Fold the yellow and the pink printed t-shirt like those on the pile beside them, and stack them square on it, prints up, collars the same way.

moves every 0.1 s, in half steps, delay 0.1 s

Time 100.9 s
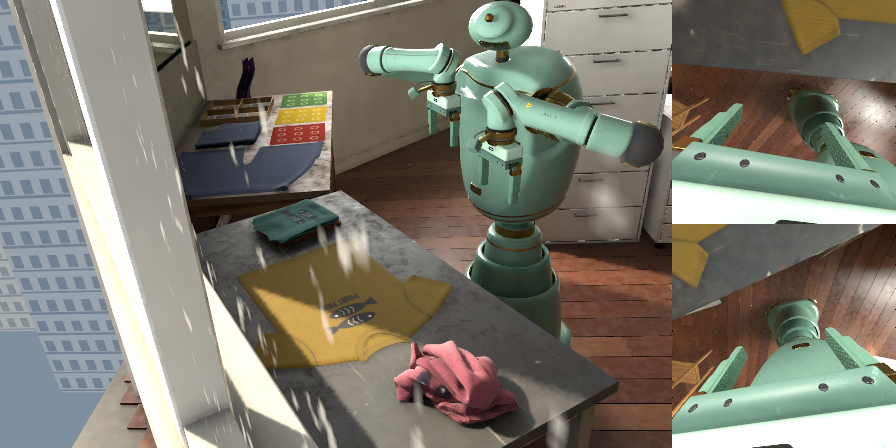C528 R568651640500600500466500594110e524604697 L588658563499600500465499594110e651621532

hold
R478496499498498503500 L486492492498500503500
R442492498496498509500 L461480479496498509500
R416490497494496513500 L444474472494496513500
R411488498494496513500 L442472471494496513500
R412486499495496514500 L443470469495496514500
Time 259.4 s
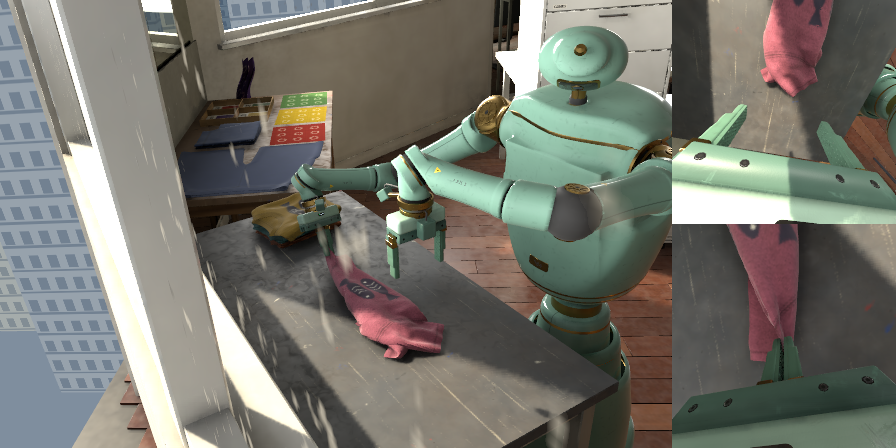C528 R483717600522590461412500452003e541673637 L532667502500600500588500548098e592620461

hold
L503498500
hold
hold
hold
hold
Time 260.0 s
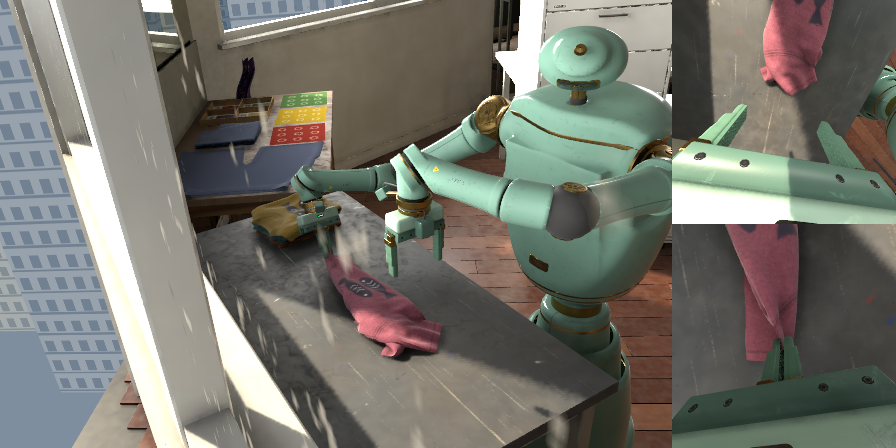C528 R482718601521590462412500452003e541673637 L532667503500600500588500548098e592620462

R501498498 L501500498
R502498497 L502500497 B500499500
R503498495 L505498496 B500497500
R506500495 L506498495 B501496500
R507500493 L507498493 B501495500
R508500489 L508500489 B500493500
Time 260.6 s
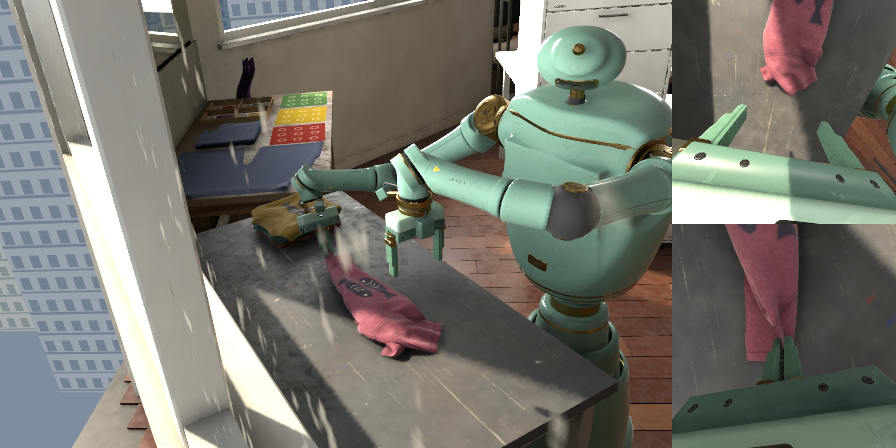C528 R482718601521590462412500452003e541673638 L532667503500600500588500548098e592620462

R509498487 L509500487 B500492500
R511498488 L511498488 B501492500
R510498485 L510498485 B501491500
R513500482 L511500481 B501490500
R516500482 L514500483 B501488500
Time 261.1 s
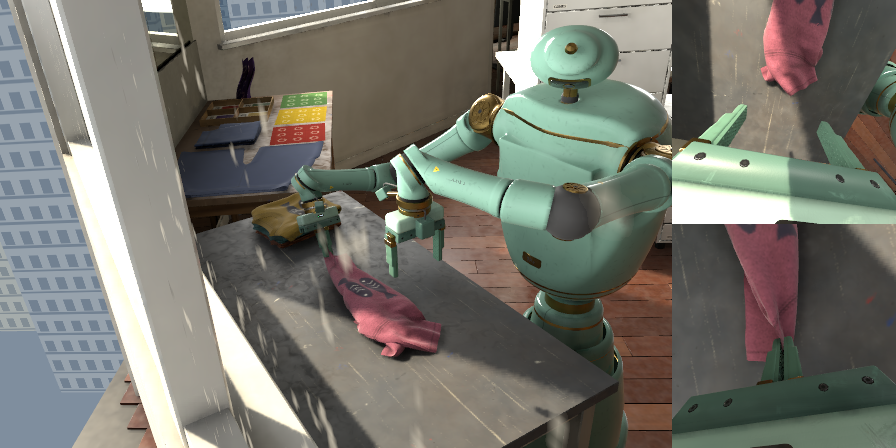C528 R482718600520590462412500452003e540675642 L532667503500600500588500548098e592620462

R516500482e508512496 L516498482 B501487500
R515498479 L517498480 B501487500
R516498477 L517498476 B502487500
R517498476 L517500476 B502486500
R517500476 L517500476 B501485500
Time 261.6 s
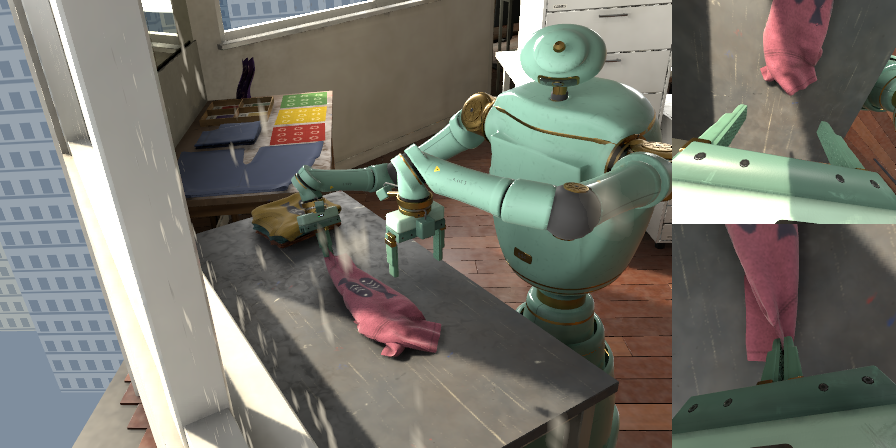C528 R482718600520590462412500452003e538677647 L532667502499600500588500548098e592620462

R517500476 L519500477 B501484500
R520498475 L520498475 B502484500
R519500474 L519498474 B502484500
R520500472 L518500471 B501483500
R520498472 L520498472 B501483500
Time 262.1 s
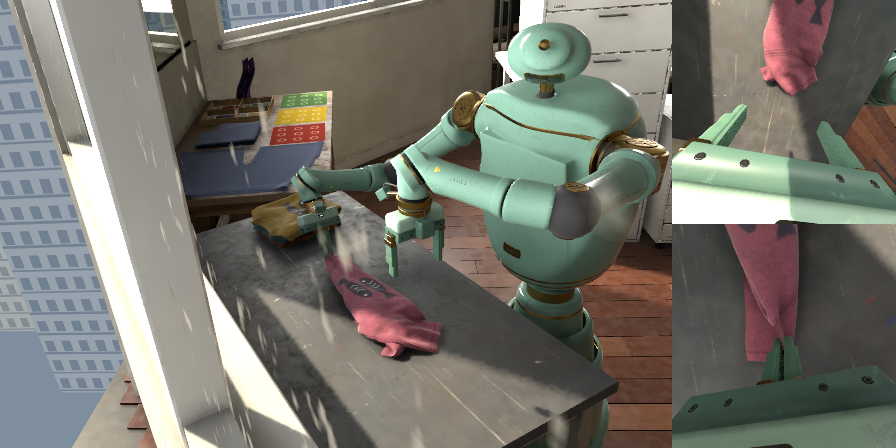C528 R482718600520590462412500453003e535679653 L532667503500600500588500548098e593620463

R521498473e505512489 L521498473 B502483499
R520500472 L520500472 B502483499
R520500472 L520500472 B501483500
R521498473 L521498473 B501483500
R521498473 L521498473 B502483500
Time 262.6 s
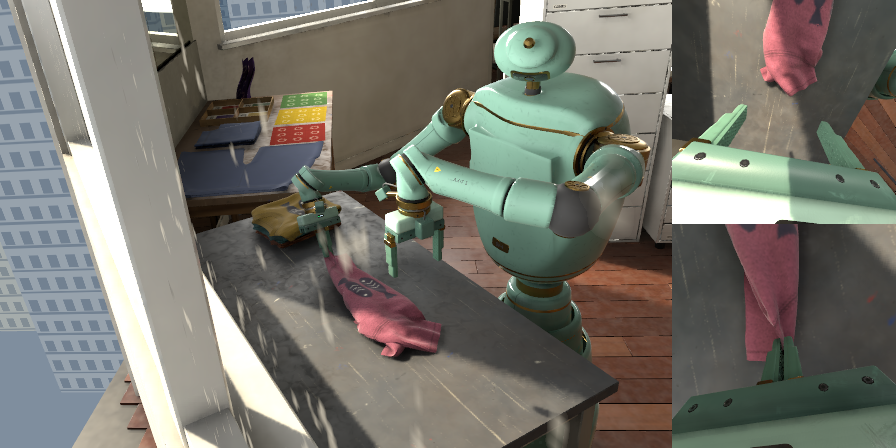C528 R482718601520590462412500453003e531682659 L532667503500600500588500548098e594621466

R519500474 L520500472 B502483500
R516500474 L517500473 B502484500
R517498476 L517498476 B501485500
R519498474 L519498477 B501485500
R519498477 L519500477 B501485500
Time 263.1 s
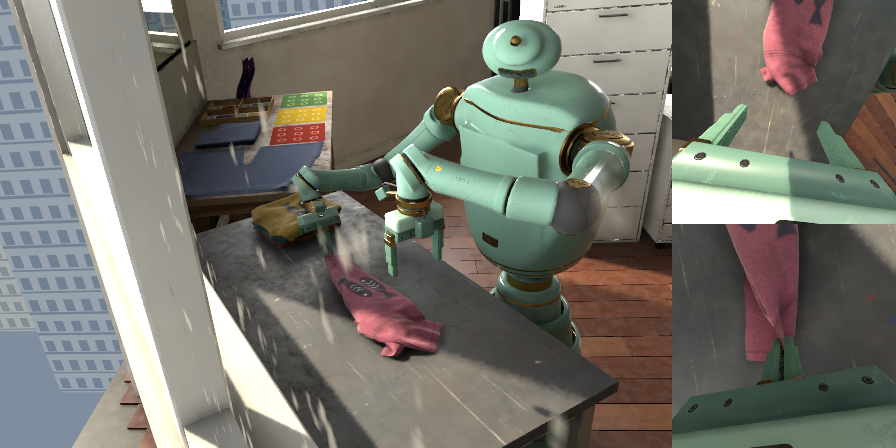C528 R482718601520590462412500453003e527683665 L532667503500600500588500548098e595621469

R515498479e502508487 L515500479 B502486500
R515500479e503508485 L515500479 B502487500
R514500480e501506488 L514498480 B501488500
R516498482e501504491 L514498480 B501489500
R513498485e501504491 L513498485 B501490500
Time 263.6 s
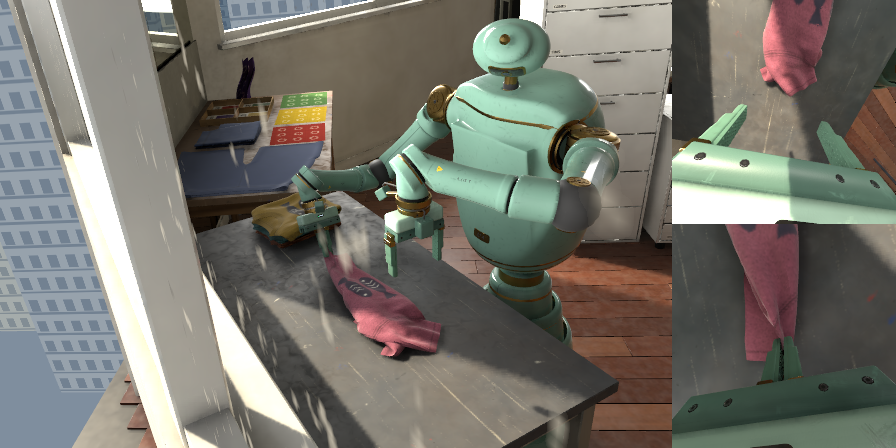C528 R482718601520590462412500453003e524685668 L532667503500600500588500547098e597622472

R510500485 L512500484 B501490500
R509500487 L510500485 B501491500
R508498489 L508498489 B500493500
R508498489 L507498490 B500494500
R509498491 L509498491 B501495500
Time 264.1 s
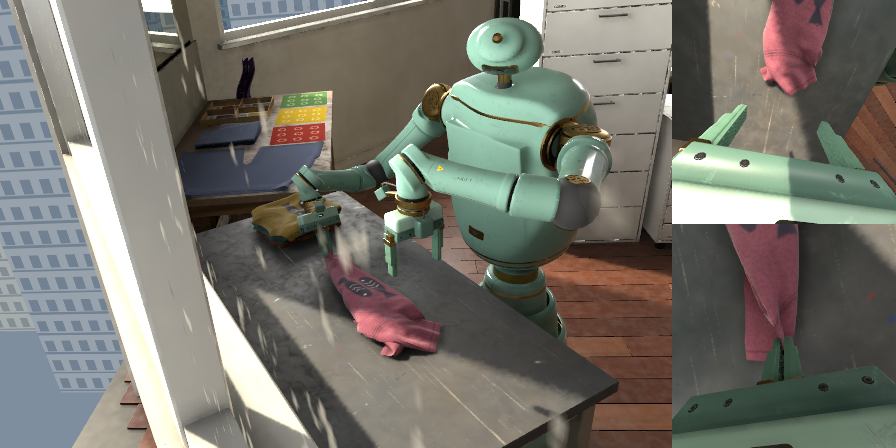C528 R482718601520590461412499453003e521686671 L532667503500600500588500548098e598622474

R505498493 L506500495 B501496500
R503500495501500498500 L502500497 B500497500
hold
L503498500
hold
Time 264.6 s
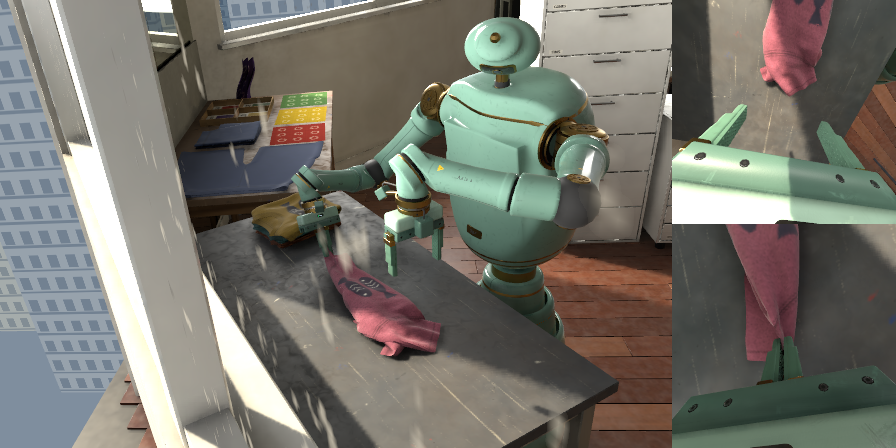C528 R482718601521590462412500453003e520686671 L532667504500600500588500548098e598622475

hold
hold
R500498503500500500516 L491506499
R499496502500500500534 L481512496
R498496503 L478514497
R498498503500500500519 L478514497
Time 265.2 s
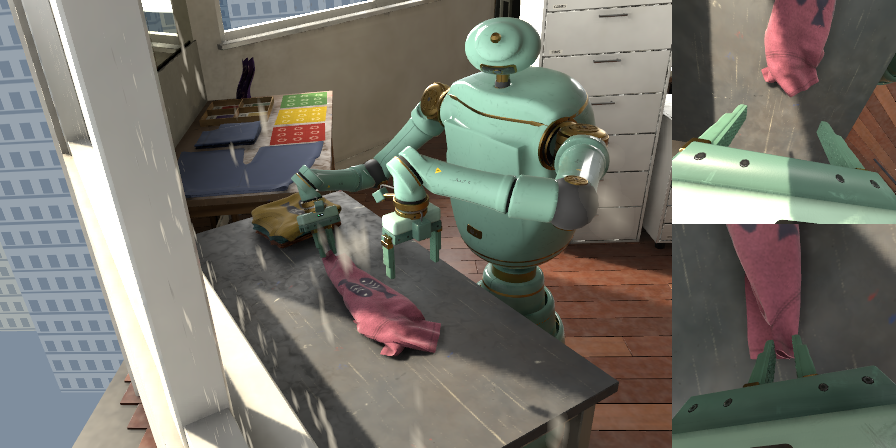C528 R482718601521590462412500453036e520686671 L530668503500600500588500548098e596623476

R499498504 L479514495
R498492503502500501516 L476516495
R490470500507500505500 L468518504
R482448497514500508517 L459520510
R479438495517500510500 L455522515
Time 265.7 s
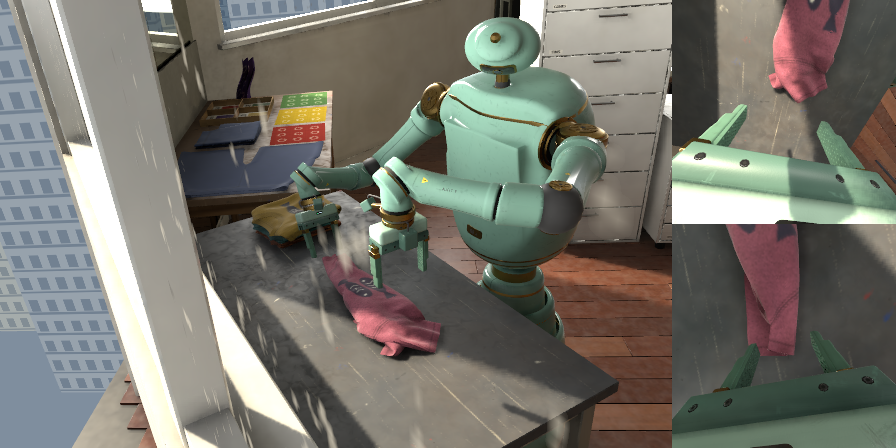C528 R480715602519591464412500453072e518684672 L523673502500600500588500548098e591626478

R480438491517500510500 L455522515
R484444467516500509500e456458459 L464520513
R489454443514500508505 L472516512
R494458432514500508500 L475516511
R494458429514500508503 L475516511
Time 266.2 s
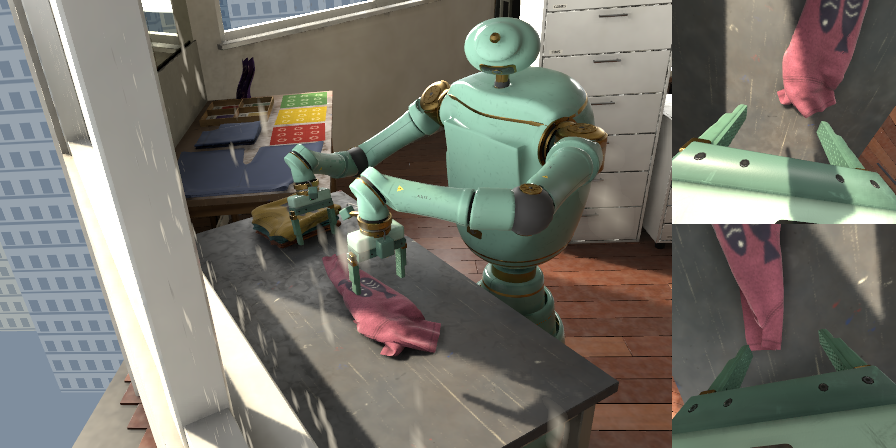C528 R475700595512597478412500453094e505672664 L512679506500600500588500548098e581630484

R493458431514500508500 L475516514
R494458432514500508503 L475516514
R495458430514500508500 L475516511
R495460435511500508500 L477514511500500500500
R497474459508500506500e494462457 L485508507
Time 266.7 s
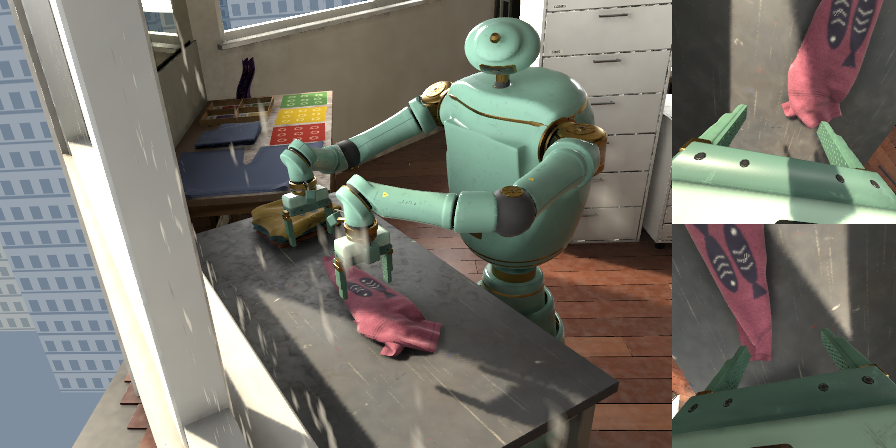C528 R473689576505600492412501453100e498658642 L505683509500600500588500548098e575632490

Re496482488
R500498503499500502500
R500498503
hold
hold
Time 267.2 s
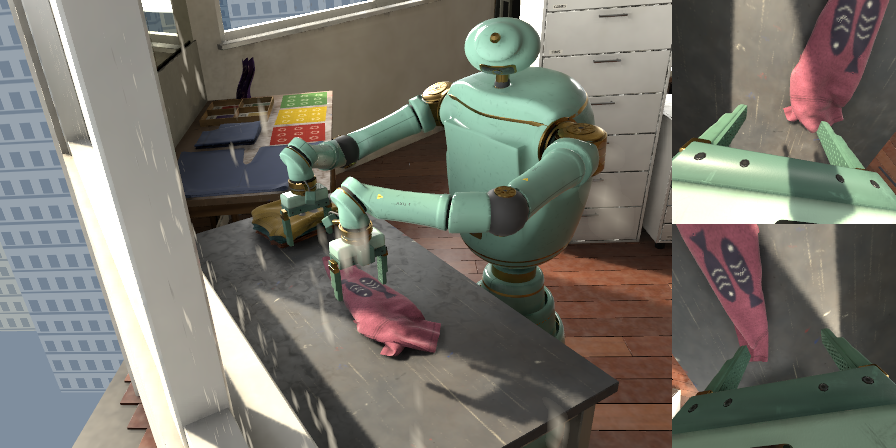C528 R473686571502600496412500453100e497653637 L503685510500600500588500548098e573633491

hold
hold
L503498500
hold
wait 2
R500510490489498492497 L502516504500500500491
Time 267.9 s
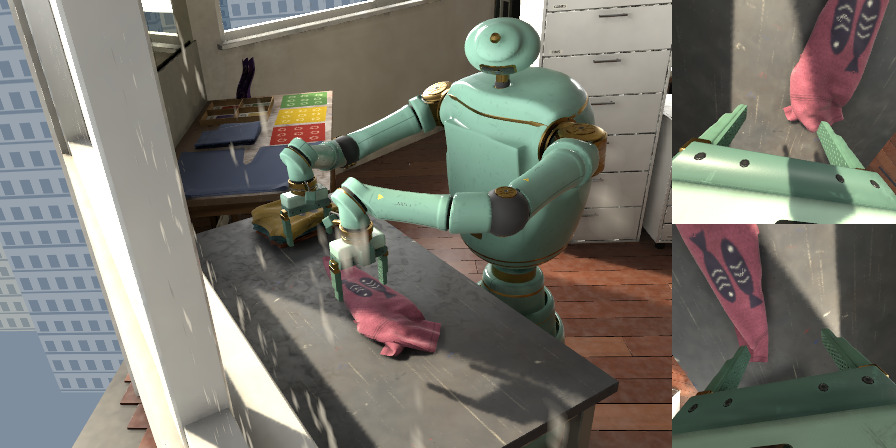C528 R473686571502600496412500453100e497653637 L503685510500600500588500548098e573633491

R499520480478496487500 L505532506500500500482
R499524477473496486500 L509540509
R499522477472496485497 L509538509500500500491
R501522478473496483500 L509538509
R501522478474496484500 L506540509500500500491
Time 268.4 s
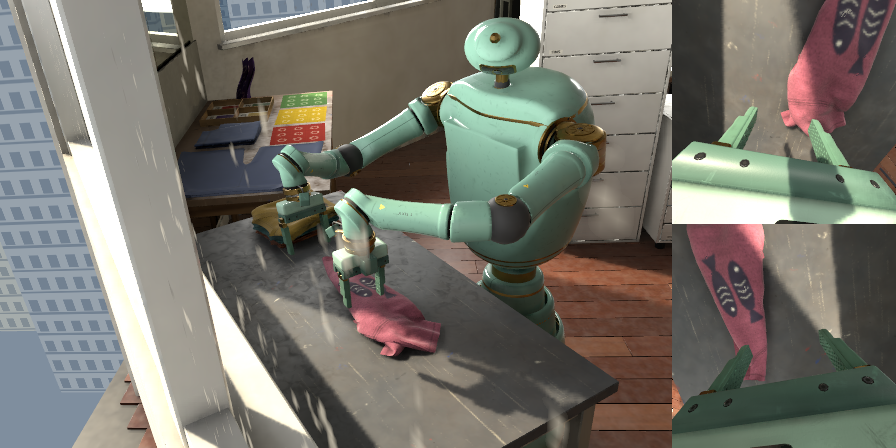C528 R472691566514597478413501450094e500660637 L504692511500600500588500548071e574638491

R499522477473496486500 L507540507
R499522477472496485496 L507538507499500502491
R501520478472496485500 L509538509
R499520480473496486500 L507540507500500500490
R499518480473496486500 L507540507
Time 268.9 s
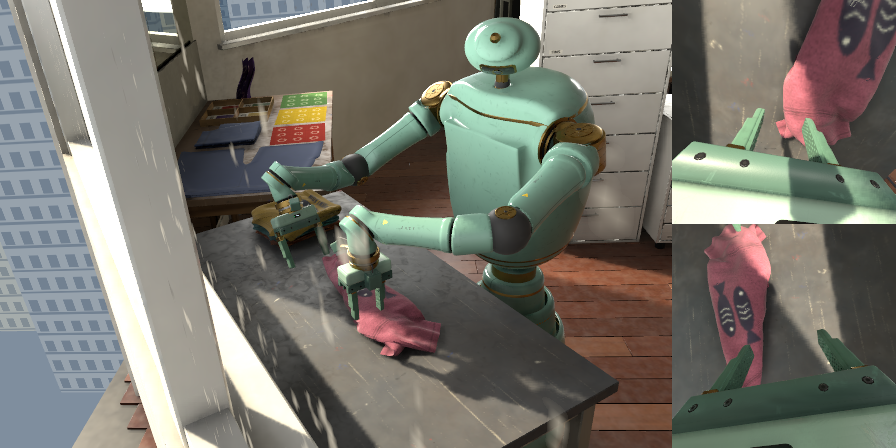C528 R472697560529585456416501446090e504667635 L506703513500600500588500548053e575644491

R499518480474496484500 L507536507
R499510487484498491500 L505520506
L502506504
hold
R502500501500502500500
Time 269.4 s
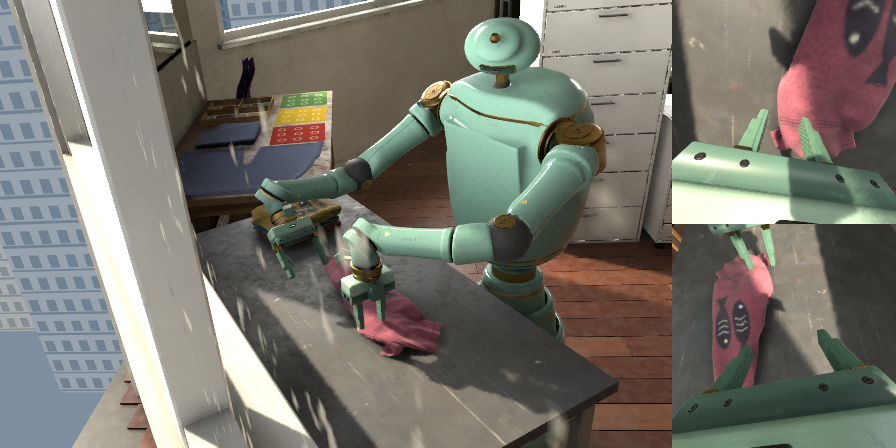C528 R472701556538573444418500443090e506669633 L507711515500600500588500548043e575648492

hold
hold
R504502525510500507490 L512492494
R507506549519502511482 L521486488
R510508559522504513500 L526484487
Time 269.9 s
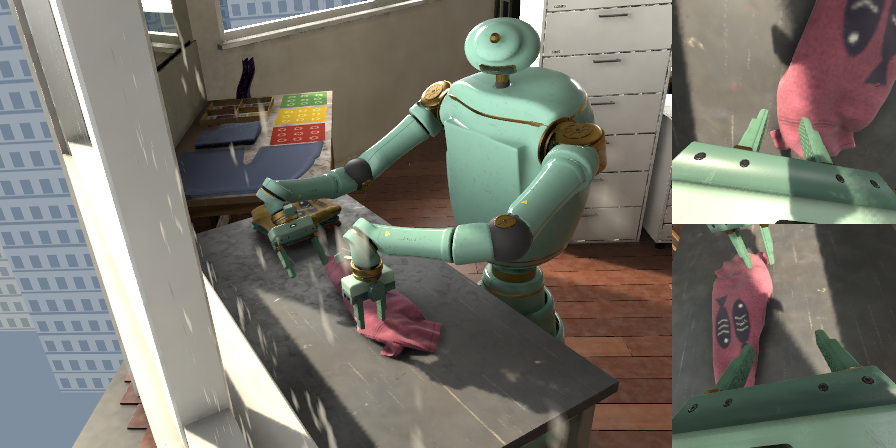C528 R472701558537575445417500444080e506670635 L508710514500600500588500548043e576648492

R511508557522502513492 L525484489
R511510557522502513500 L525486489
R511510557522502513492e502508543 L525486489
R512508560524502515500e500504542 L526484487
R512508560524504515495e497500542 L528486488
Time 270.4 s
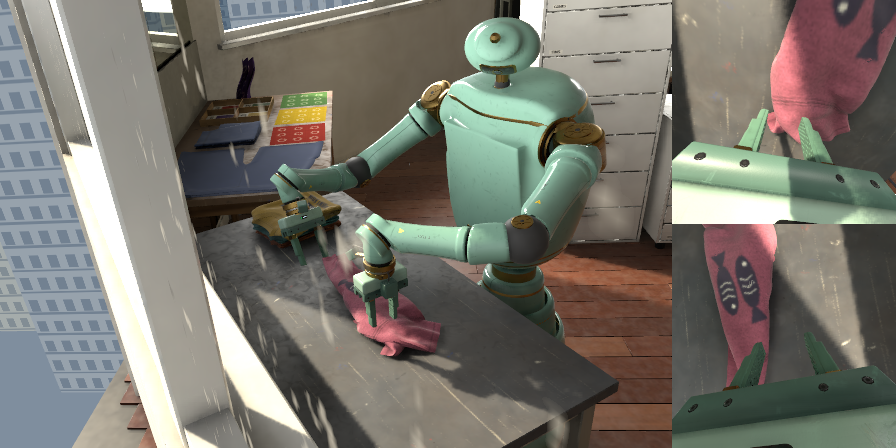C528 R475704573524589461415500447056e506674648 L514706511500600500588500548043e582646486

R513516561525504513500e499500543 L539500486
R518524562527504514496 L555514485
R520528561528504515500 L563522484
R521526564528504515495 L563522484
R520526566530504514500 L562522485
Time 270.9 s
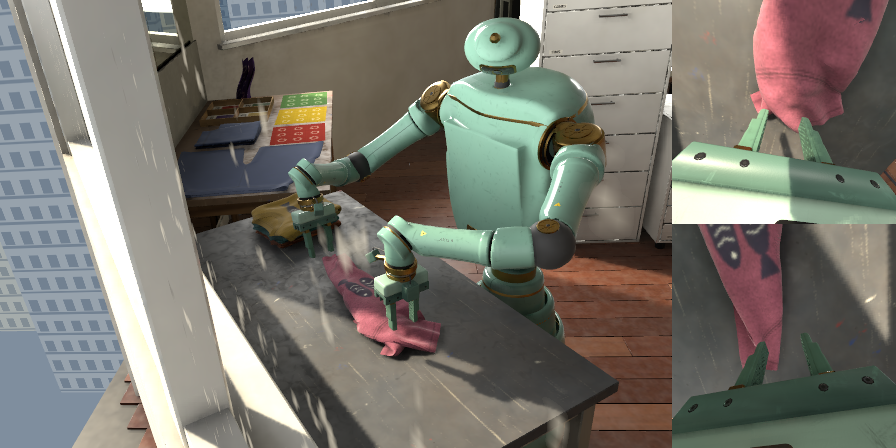C528 R478708589509598483413499450047e507674660 L526708507500600500588500548043e593646479

R517528559525504513500 L558522485
R511530537516502509500 L537528489
R505534513 L514534498
R502538501e517524493 L502536501
R500536500e519524491 L500536500
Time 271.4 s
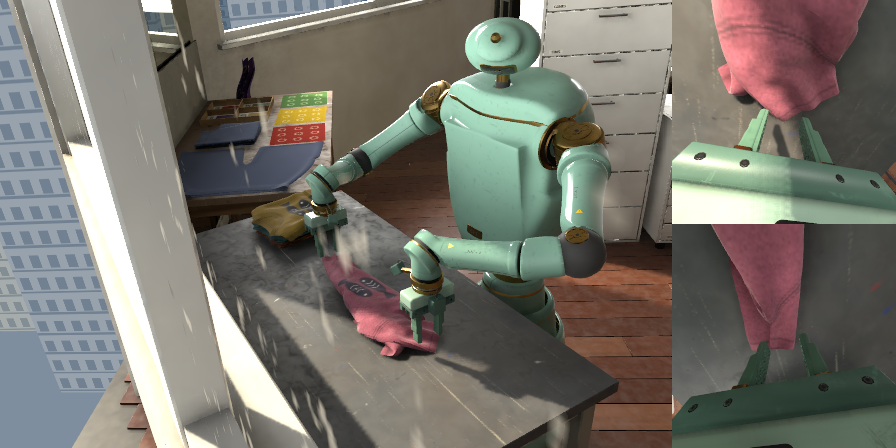C528 R482716601499600500412499452042e508675667 L538715504500600500588500548043e603649476

R500530500 L500530500
R500522500 L502522501
R500512500 L500512503500500500497
hold
hold
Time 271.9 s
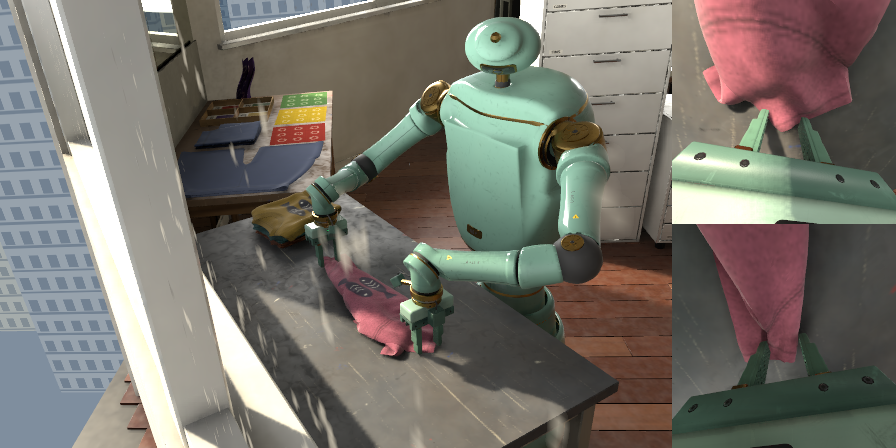C528 R482723601500600500412500452042e512679666 L537722504500600500588500548040e603653477

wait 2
R502504501500500500490 L502502501500500500493
hold
R500502500500500500504
L501502498501500498500
hold
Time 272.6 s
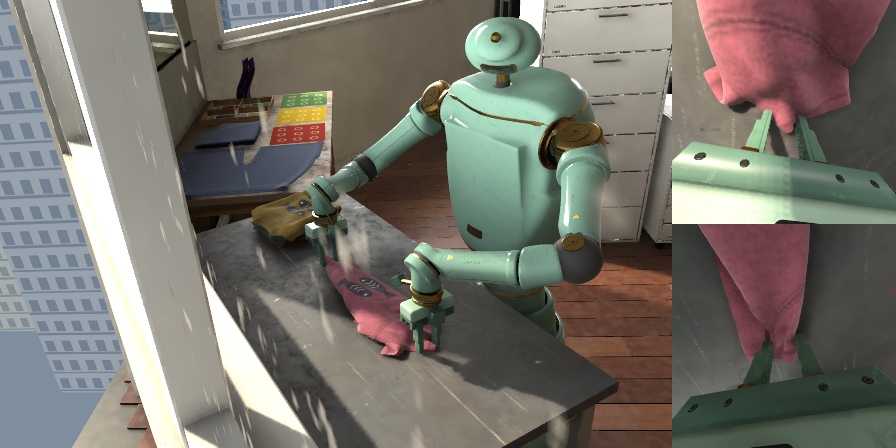C528 R482723601500600500412500452036e511679666 L537722504499600499588501548033e603653477

hold
L502502501500500500503
R502504501500500500490 L502502501500500500494
R502504501500500500490 L503502500500500500490
R500502500500500500504
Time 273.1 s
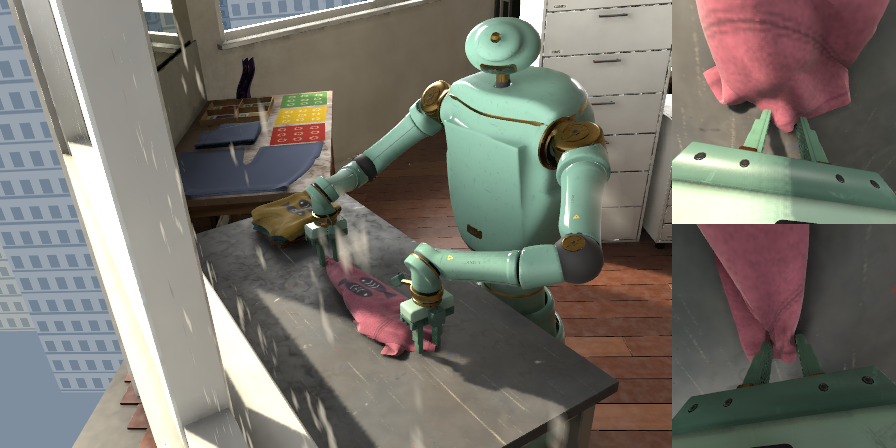C528 R482723601500600500412500452026e511679666 L537722504499600500588501548034e604653477

L500502500500500497503
hold
hold
hold
R502504501499500502490 L500502500500500500491
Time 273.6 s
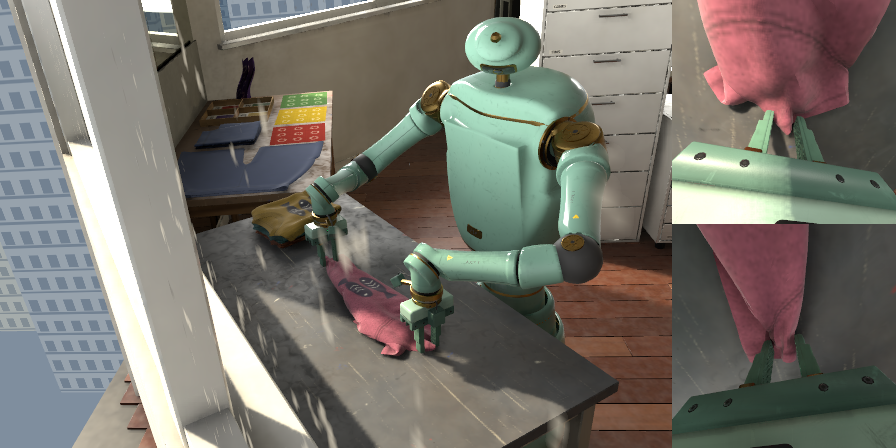C528 R482723601500600500412500452030e511679666 L537722504500600500588500548029e603653477

R502504501499500502490
R502502501500500500490
R500504500500500500503 L502502501501500498503
R500504500500500500496 L503502500501500498496
hold
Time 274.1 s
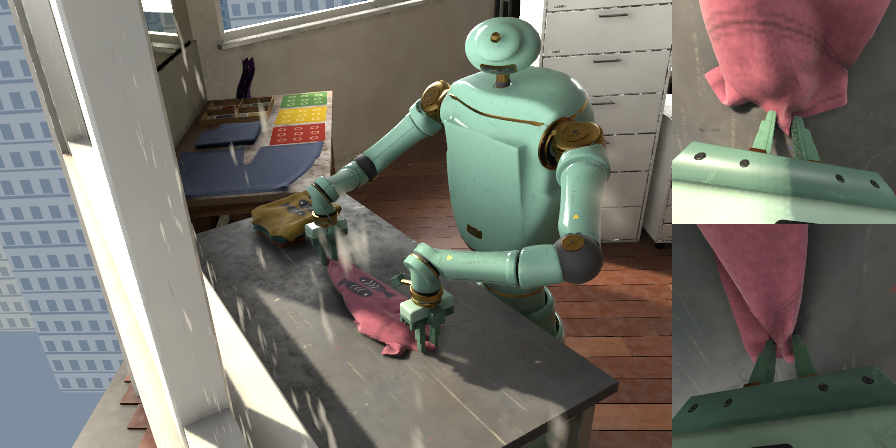C528 R482723601500600500412500452024e511679666 L537722504500600500588500548023e603653477

hold
hold
R500502500500500500493 L502502501498500499493
hold
hold
hold
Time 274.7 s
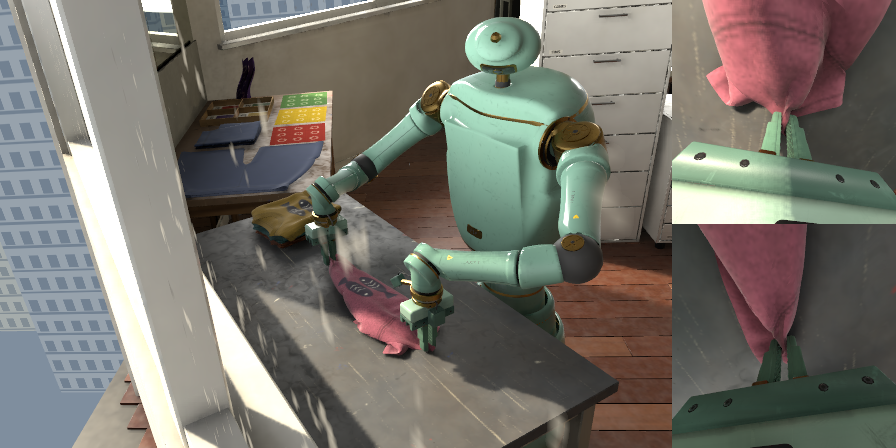C528 R482723601500600500412500452010e511679666 L537722504500600500588500548009e603653477

R499504502500500500497 L500502500500500500497
hold
L500502500500500500503
hold
L502502501501500498495
hold
